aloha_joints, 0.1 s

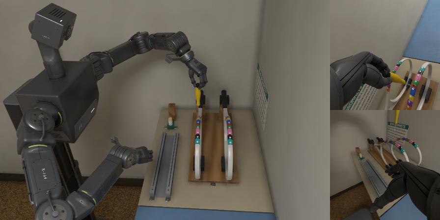R joints 52 55 -78 134 -112 43 -135, 316 -21 288, -44 41 -80, 74 67 -6, 81, tips 13 -10 103, 18 89 104, 3 90 105, -11 90 102, -24 88 86. L joints 93 66 -76 110 82 -68 21, 532 245 476, 4 0 -100, -91 42 -4, 11, tips 12 -27 104, 20 -51 105, 5 -49 105, -9 -36 47, -18 -35 43. Torso joints 889. Base. Camera 683 -836 1097, -23 80 -56, 97 22 -8
[1.616, 1.144, -1.329, 1.925, 1.433, -1.192, 0.374, 0.14, 0.012, -0.027, 0.104, 0.020, -0.051, 0.105, 0.005, -0.049, 0.105, -0.009, -0.036, 0.047, -0.018, -0.035, 0.043, 0.909, 0.953, -1.363, 2.330, -1.961, 0.753, -2.359, 1.00, 0.013, -0.010, 0.103, 0.018, 0.089, 0.104, 0.003, 0.090, 0.105, -0.011, 0.090, 0.102, -0.024, 0.088, 0.086, 0.889, 0.000, 0.000, 0.000]

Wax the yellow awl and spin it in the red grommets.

[1.601, 1.147, -1.335, 1.928, 1.421, -1.176, 0.376, 0.00, 0.013, -0.034, 0.102, 0.019, -0.047, 0.103, 0.005, -0.045, 0.103, -0.009, -0.036, 0.047, -0.018, -0.034, 0.043, 0.909, 0.953, -1.363, 2.330, -1.960, 0.753, -2.360, 1.00, 0.013, -0.010, 0.103, 0.018, 0.089, 0.104, 0.003, 0.090, 0.105, -0.011, 0.090, 0.102, -0.024, 0.088, 0.086, 0.889, 0.000, 0.000, 0.000]
